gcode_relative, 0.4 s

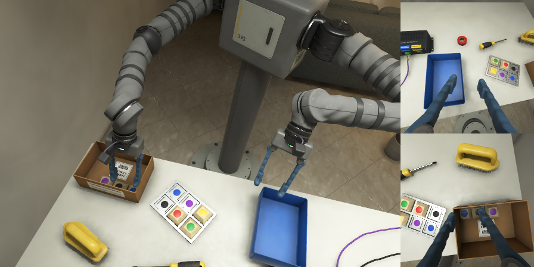R 731 -20 113, 26 10 -96, 47 -88 4, 58. L 492 345 194, 54 10 -84, 17 -99 0, 54. Camera 915 378 853, -51 -36 -78, -64 76 7

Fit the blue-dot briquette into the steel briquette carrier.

T1 G91 G1 X2.0 Y-4.7 Z-0.1 A-0.5 B0.4 C-1.1 S57.6
